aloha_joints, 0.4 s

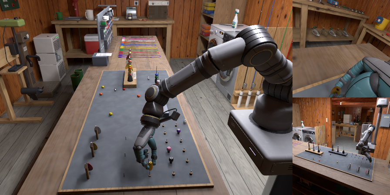R joints -32 48 -37 94 89 60 -78, 531 164 55, -26 36 -90, 82 58 0, 5, tips 13 26 104, 13 50 105, 5 37 59. Torso joints 581. Base. Camera 571 638 535, -5 -88 -46, -100 6 0
[-0.554, 0.839, -0.648, 1.644, 1.554, 1.044, -1.368, 0.07, 0.013, 0.026, 0.104, 0.013, 0.050, 0.105, 0.005, 0.037, 0.059, 0.581, 0.000, 0.000, 0.000]

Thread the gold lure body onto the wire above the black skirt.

[-0.549, 0.681, -0.780, 1.776, 1.477, 1.097, -1.337, 0.02, 0.013, 0.028, 0.103, 0.013, 0.048, 0.105, 0.005, 0.037, 0.058, 0.581, 0.000, 0.000, 0.000]
